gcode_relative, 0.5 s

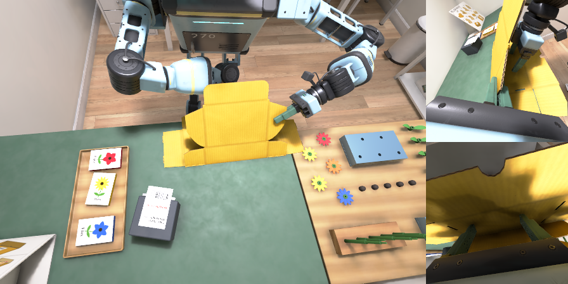R 469 47 18, 64 9 -76, -14 99 0, 95. L 473 203 121, 35 -81 -47, -79 2 -61, 3. Base. Camera 826 -35 707, -41 3 -91, 0 100 4

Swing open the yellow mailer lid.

T2 G91 G1 X31.4 Y4.6 Z18.5 A5.9 B10.5 C2.5 S5.6
